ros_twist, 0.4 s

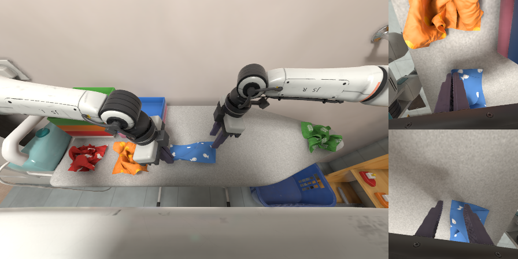R 401 -78 908, -1 20 -98, -100 -4 0, 46. L 322 88 901, 1 -21 -98, 100 0 0, 3. Base. Head 0 55. Camera 142 0 1341, 57 0 -82, 0 -100 0

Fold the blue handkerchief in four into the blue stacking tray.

right_twist: {linear: {x: -0.021, y: 0.011, z: 0.034}, angular: {x: -0.02, y: -0.02, z: -0.04}}
right_gripper: {position: 0.039}
left_twist: {linear: {x: 0.000, y: 0.000, z: 0.000}, angular: {x: 0.00, y: 0.00, z: 0.00}}
left_gripper: {position: 0.000}
cmd_vel: {linear: {x: 0.000, y: 0.000}, angular: {z: 0.000}}
head: {pan: 0.00, tilt: 0.00}
